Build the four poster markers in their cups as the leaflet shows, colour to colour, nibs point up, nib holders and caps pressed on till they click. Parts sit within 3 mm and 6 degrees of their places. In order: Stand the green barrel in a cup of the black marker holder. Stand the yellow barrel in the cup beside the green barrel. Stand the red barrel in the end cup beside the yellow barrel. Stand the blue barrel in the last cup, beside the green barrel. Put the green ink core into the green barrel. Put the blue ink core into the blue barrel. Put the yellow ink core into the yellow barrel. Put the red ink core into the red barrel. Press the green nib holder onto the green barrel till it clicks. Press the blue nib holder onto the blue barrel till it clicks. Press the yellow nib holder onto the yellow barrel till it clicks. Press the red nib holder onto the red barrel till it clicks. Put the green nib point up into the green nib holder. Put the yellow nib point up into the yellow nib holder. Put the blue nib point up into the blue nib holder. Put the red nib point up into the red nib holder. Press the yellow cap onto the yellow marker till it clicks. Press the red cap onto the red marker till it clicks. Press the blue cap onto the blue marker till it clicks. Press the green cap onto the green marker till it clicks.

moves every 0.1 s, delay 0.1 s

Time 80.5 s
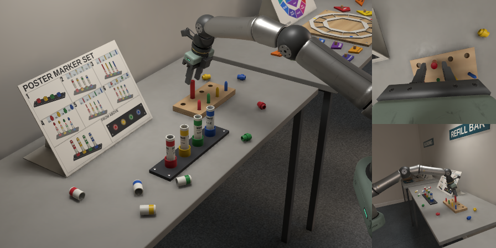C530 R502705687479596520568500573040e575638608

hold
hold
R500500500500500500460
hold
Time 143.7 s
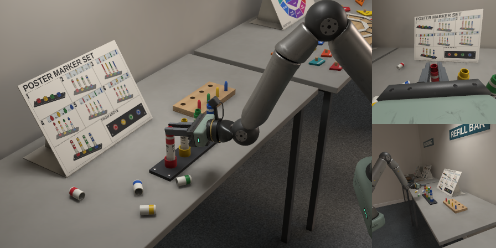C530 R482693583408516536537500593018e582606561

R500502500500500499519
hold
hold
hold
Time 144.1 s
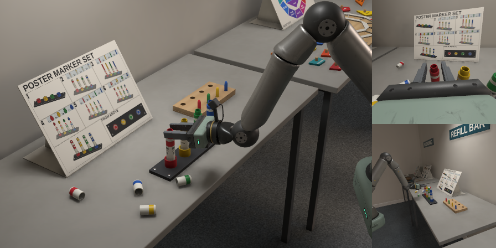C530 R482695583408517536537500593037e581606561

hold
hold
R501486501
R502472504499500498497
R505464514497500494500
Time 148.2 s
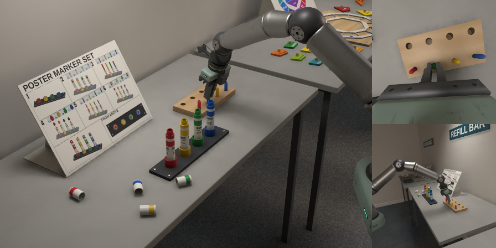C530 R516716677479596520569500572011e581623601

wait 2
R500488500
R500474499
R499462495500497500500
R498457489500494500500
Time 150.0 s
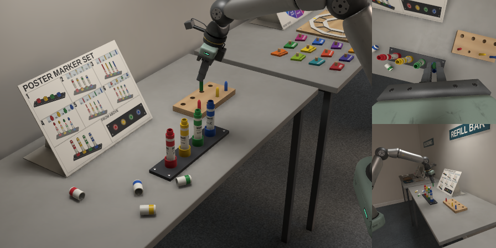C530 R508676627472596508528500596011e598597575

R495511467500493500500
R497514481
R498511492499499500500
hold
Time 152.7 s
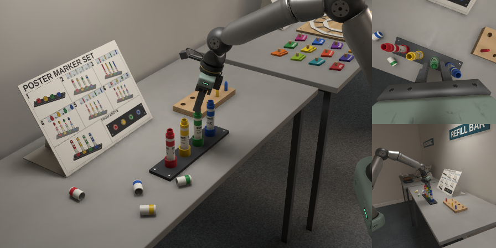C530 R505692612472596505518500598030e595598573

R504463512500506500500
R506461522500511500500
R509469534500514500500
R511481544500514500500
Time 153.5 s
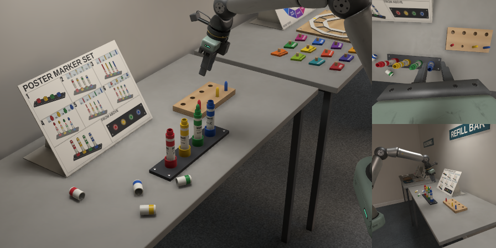C530 R512673638475596513548500588034e598597577

R512517548500515500500
R511521546500515500500
R511524546501515500500
R511526545501515500500
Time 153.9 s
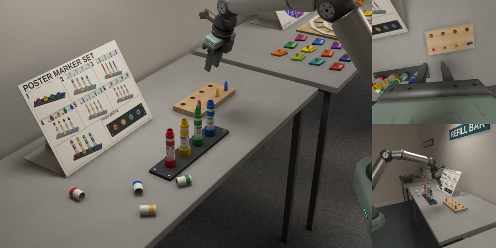C530 R518679657478596518565500576034e593603586

R511529542500515501500e484522519
R509532539500515501500
R508536535501514500500
R507538531501513500500
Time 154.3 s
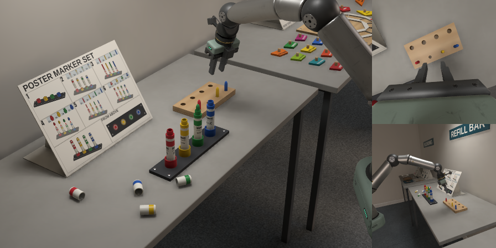C530 R524693678483596524582500557034e586613595

R503533521500508500500
R501525511500504500500
R500514504
hold
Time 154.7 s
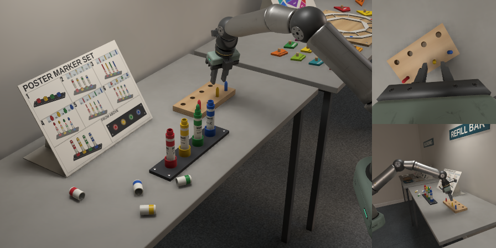C530 R526708688487596526589500545034e581623602

hold
hold
R500507500
R499514501
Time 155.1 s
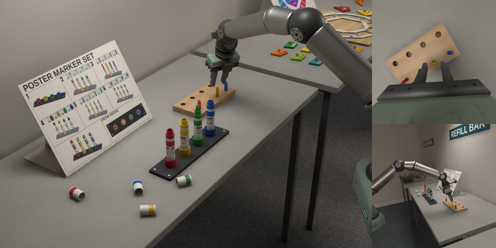C530 R526709688487596526589500545034e581623602

R499516502
R499513502
R500509501
R500505500
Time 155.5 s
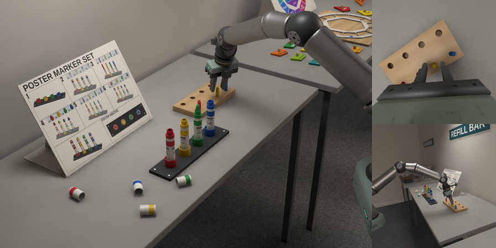C530 R525716689487596526589500545034e580626604

hold
hold
R500500500500500500466
hold
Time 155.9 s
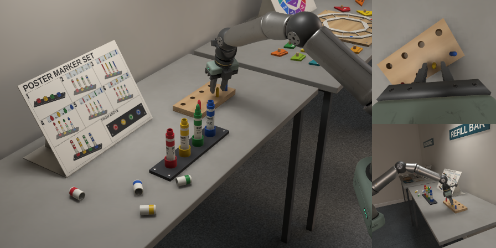C530 R525716689487596526589500545034e579627604

hold
hold
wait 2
R500487500
R500473499
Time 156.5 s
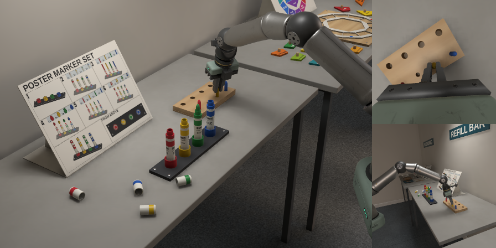C530 R525716689487596526589500545011e579627604

R498461492500497500500
R495457484500494500500
R492459473500491500500
R489465465500489499500
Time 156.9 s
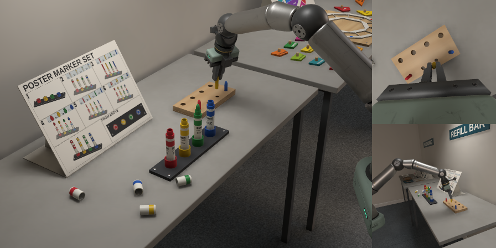C530 R524701686486596526587500549011e583619600

R487471459500488499500
R486476455500488500500
R485480454500487500500
R486482453500487499500
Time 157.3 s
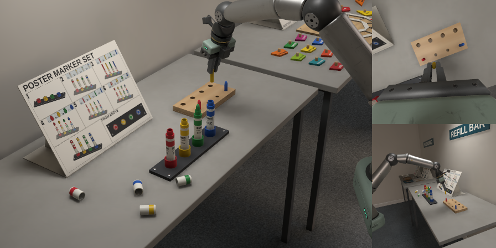C530 R518687668481595523577500564011e587609589

R485485452499488500500
R485486451499488500500
R485489452500487499500
R485490451500487500500
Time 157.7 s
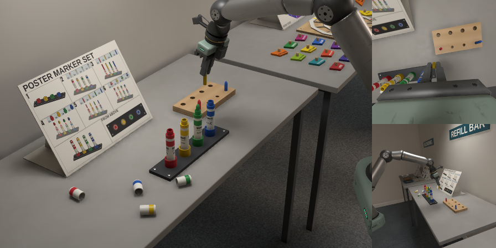C530 R511680647478596519563500578011e591602579

R485492451500488500500
R485494450500488500500
R484496449500487500500
R484499450500487500500
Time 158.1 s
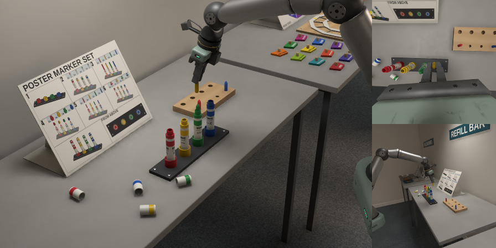C530 R504676625475596515547499588011e594598571

R484503451500488500500
R486507453499490500500
R490511465499493500500
R494514479500496500500
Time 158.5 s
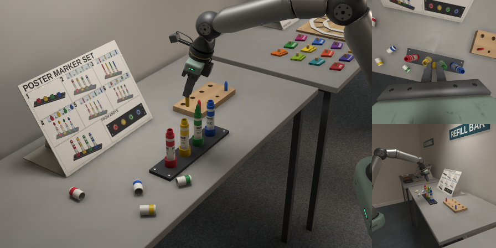C530 R496677603472596510530499595011e594597565

R497510491
hold
hold
hold
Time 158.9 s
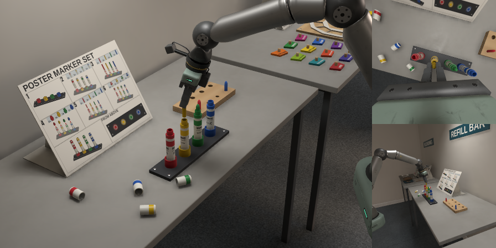C530 R495681597472596509527499596011e592598564

R500504500
R500507500
R500508500
R500508500
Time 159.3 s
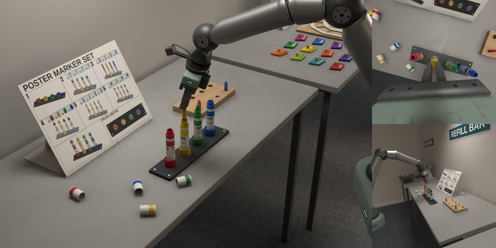C530 R494683597472596509527499596011e592598564

R500512500
R500515500
R500515500
R500513500
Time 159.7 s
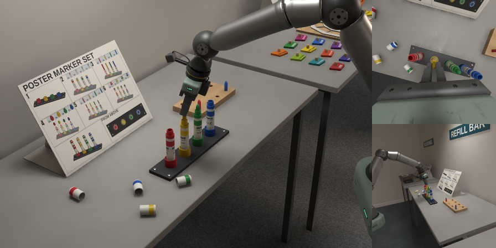C530 R495689597472596509527499596011e590599564

R500508500
R500504500
hold
hold
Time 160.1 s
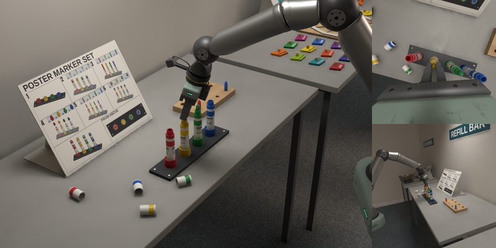C530 R495692597472596509527499596011e589600565

hold
R500500500500500500519
hold
hold
hold
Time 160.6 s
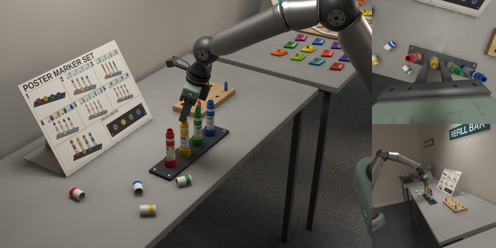C530 R495692597472596509527499596030e589600565

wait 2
R500486501
R502472504500501500504
R506464515500505500500
R510463527500508500500
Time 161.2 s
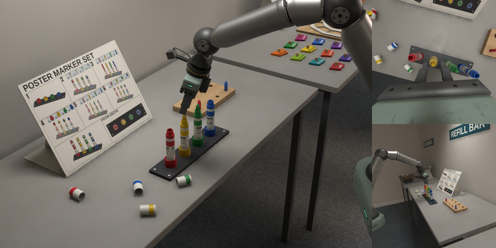C530 R495686598472596509527499596032e591599564

R514470538500510500500
R517480545500511500500
R518491550500512500500
R519497551500512500500
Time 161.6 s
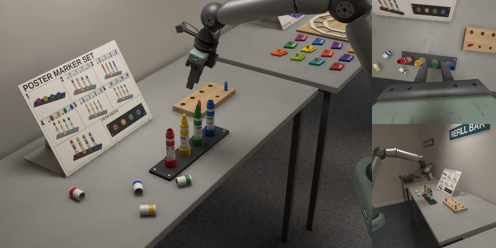C530 R502673616474596514543499590034e596596568

R518502551500512500500
R518505550500512500500
R518508550500512500500
R518510550500512500500
